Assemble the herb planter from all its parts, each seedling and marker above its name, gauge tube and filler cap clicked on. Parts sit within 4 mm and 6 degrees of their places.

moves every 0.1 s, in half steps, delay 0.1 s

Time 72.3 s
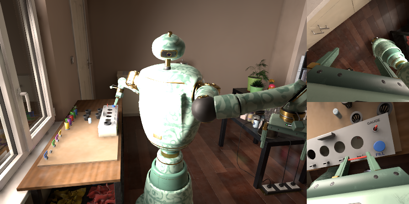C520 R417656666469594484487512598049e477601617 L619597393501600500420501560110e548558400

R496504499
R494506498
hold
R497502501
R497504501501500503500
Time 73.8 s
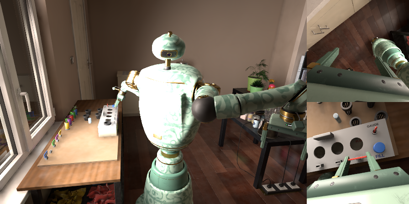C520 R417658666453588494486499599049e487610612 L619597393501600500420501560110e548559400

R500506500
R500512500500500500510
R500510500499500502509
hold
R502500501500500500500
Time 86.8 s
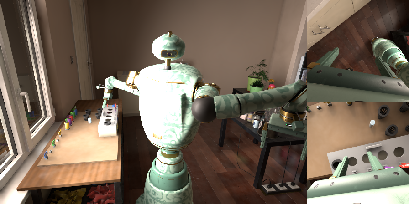C520 R402642615468595496486499599058e490608612 L619597393501600500420501560110e548559400

R442514407497498501503e441514499
R444516408e438512496
R444518408e430512494
R444518410e428514489
R444520408499500502504e425510486
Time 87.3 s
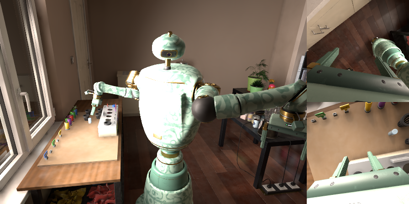C520 R386647590467594495486500599060e474611612 L619597393501600500420501560110e548559400

R446522408e423510479
R445522410e420510474
R444522410e418506469
R444526410e419504465
R445526410e421502459
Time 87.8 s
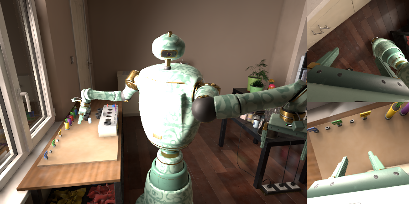C520 R371653564467594496486500599062e452613605 L619597393501600500420501560110e548558400

R445526410e423500453
R445528410e425498446
R445530410e428500438
R445528410499500502500e435506430
R445530412e445514419
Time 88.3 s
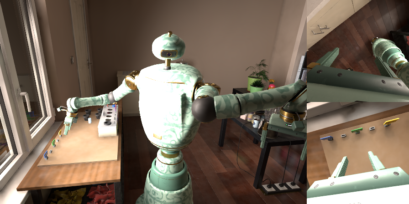C520 R356661539467594496486499599062e430613591 L619597393501600500420501560110e548559400

R445532410e453520407
R445534410e461520396
R446536408
R449536412
R459532425
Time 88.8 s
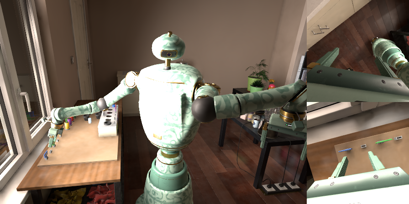C520 R341670515467594496486499599062e417617565 L619597393501600500420501560110e548558400

R471526446
R487516470
hold
hold
hold
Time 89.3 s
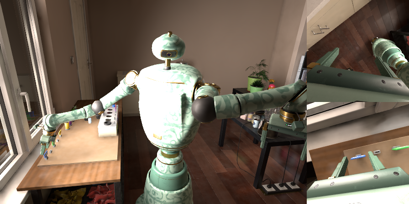C520 R335675505466594496486500599062e414616548 L619597393501600500420501560110e548559400

hold
hold
R501520498
R501538498500498500496
R503538499
R501528503
